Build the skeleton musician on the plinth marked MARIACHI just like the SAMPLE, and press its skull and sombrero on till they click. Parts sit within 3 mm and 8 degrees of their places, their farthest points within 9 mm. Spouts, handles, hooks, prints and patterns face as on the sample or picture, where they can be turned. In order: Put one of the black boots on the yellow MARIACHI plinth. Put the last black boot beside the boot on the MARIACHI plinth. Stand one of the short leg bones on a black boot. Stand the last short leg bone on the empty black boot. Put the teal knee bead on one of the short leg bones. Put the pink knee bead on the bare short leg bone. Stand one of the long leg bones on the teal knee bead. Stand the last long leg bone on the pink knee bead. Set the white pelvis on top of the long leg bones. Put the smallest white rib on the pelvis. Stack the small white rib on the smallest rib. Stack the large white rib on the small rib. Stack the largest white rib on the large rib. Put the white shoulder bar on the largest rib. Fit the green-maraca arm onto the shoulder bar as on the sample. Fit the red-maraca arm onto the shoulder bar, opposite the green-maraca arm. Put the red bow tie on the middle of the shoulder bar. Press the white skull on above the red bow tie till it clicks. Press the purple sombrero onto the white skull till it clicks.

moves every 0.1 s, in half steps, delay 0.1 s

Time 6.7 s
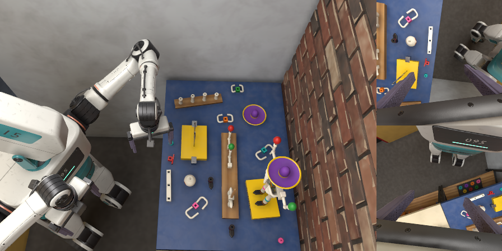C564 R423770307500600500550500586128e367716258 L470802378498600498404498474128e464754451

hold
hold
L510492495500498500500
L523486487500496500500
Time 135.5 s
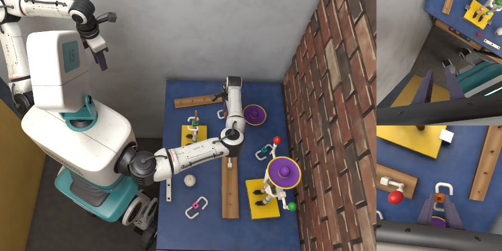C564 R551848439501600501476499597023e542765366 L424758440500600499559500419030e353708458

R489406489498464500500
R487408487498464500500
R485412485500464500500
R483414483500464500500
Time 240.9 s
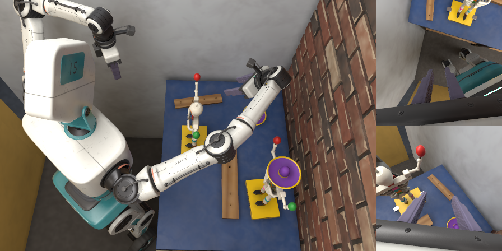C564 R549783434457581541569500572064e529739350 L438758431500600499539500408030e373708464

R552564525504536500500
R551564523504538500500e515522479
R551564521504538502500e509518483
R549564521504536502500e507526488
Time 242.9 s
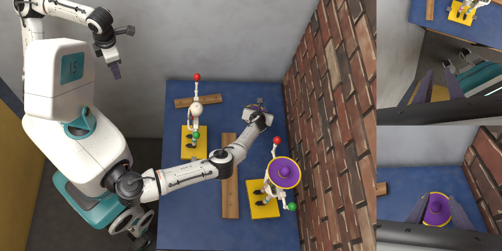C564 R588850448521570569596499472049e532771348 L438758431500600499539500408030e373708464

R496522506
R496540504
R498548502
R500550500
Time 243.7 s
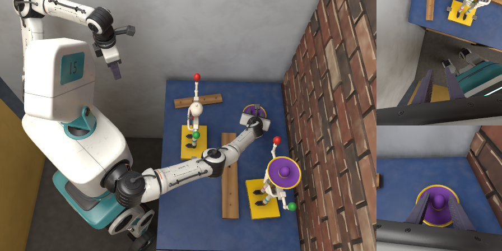C564 R588864449520569569596500472049e525785355 L438758431500600499539500408030e373708464

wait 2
R500500500500500500460
R500500500500500500460
R500500500500500500460
hold
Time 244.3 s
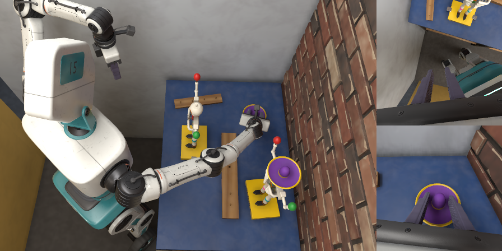C564 R588865449520569569596500472049e525786355 L438758431500600499539500408030e373708464

R500500500500500500462
hold
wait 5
R500486500
R500466500
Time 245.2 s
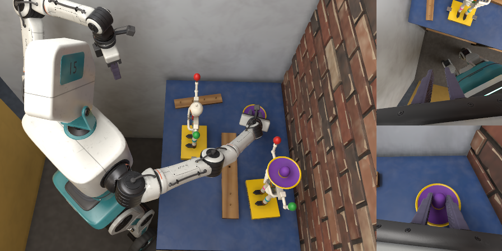C564 R588865449520569569596500472034e525786355 L438758431500600499539500408030e373708465

R498436498
R494414496500502500500
R485402491e532392464
R477400485
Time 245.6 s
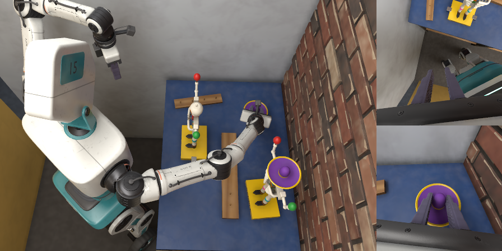C564 R587850449522569569596500470034e533767347 L438758431500600499539500408030e373708465

R469402480498498502500
R461404478498494502500e507416449
R455408477498488502500e504438440
R450410473500486500500e504454434
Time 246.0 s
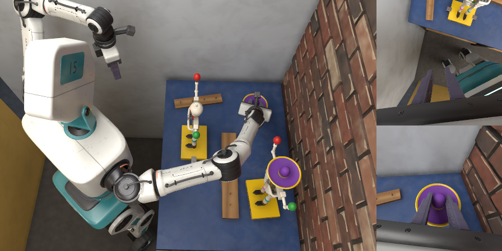C564 R581831445521569569596500471034e535750339 L438758431500600499539500408030e373708465

R444412471500484500500e502466428
R440414472500484500500e500478428
R438416470500484502500e496482432
R436418468500484502500e494488434
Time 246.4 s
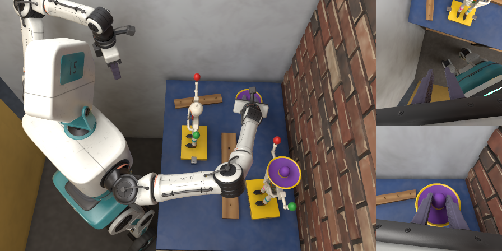C564 R568810438513569571598500483034e535740320 L438758431500600499539499408030e373708465

R434420466500482500500e492492438
R432420466500482500500
R430422466498480500500
R430422468498480500500
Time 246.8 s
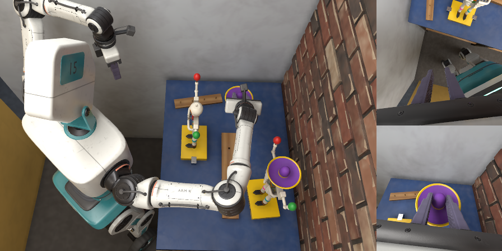C564 R555794431505569572600500493034e533738310 L438758431500600499539499408030e373708465

R430424468500480500500
R428424466500480500500
R424428467500482500500
R422432467500482500500
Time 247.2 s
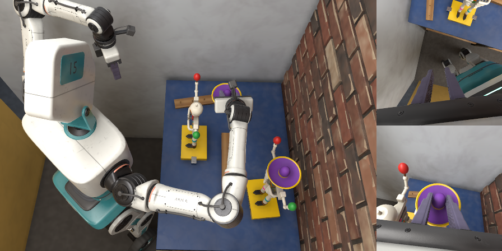C564 R538776423494569572600500508034e529736299 L438758431500600499539500408030e373708464

R416442465500482500500e486488475
R414456465498482500500
R422480467498486500500
R438502472500490502500
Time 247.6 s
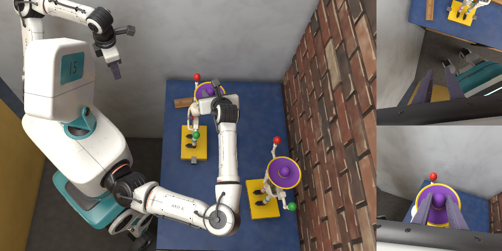C564 R520765415486569571598500520034e527735294 L438758431500600499539500408030e373708465

R461514482
R481516491
R494510496500498500500
hold
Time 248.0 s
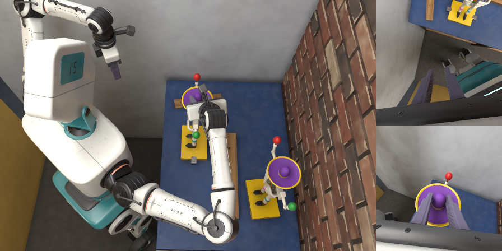C564 R512768412483569570597500523034e526737291 L438758431500600499539500408030e373708465

R500500500
hold
hold
R500504500
R500510500
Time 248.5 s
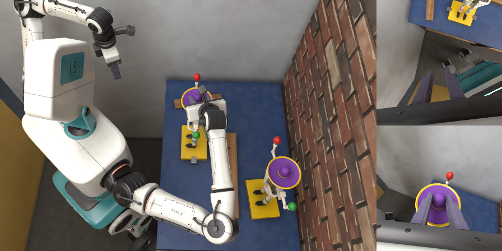C564 R512768412483569570597500524034e527738291 L438758431500600499539500408030e373708465

R500512498
R500512498500502500500
R498512500
R498512500
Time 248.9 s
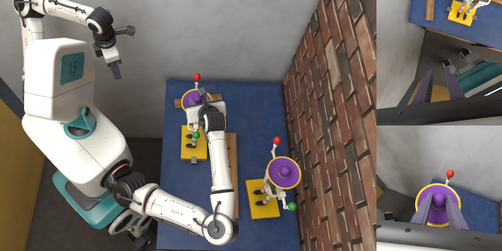C564 R512771411483569570597500523034e527739290 L438758431500600499539500408030e373708465

R500512500
R502510500
R500508500
R500506500
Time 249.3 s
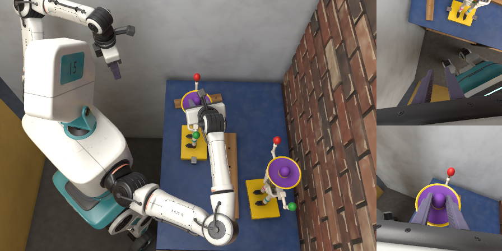C564 R512773411483569570597500523034e527739290 L438758431500600499539500408030e373708465

hold
hold
hold
R500506500
R500512500
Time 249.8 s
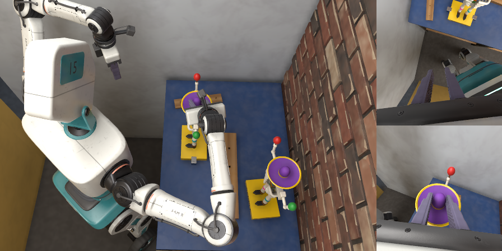C564 R512774411483569570597500523034e527740290 L438758431500600499539500408030e373708465

R500516500
R500518498
R500524500
R500528500
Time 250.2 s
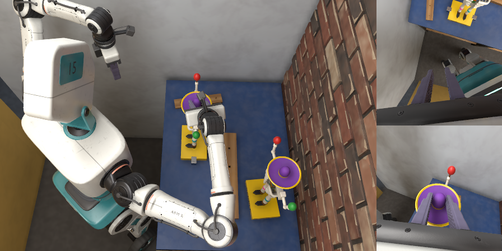C564 R512775411483568571597500523035e527741289 L438758430500600500539500408030e373708465

R500530500
hold
hold
hold
R500518500
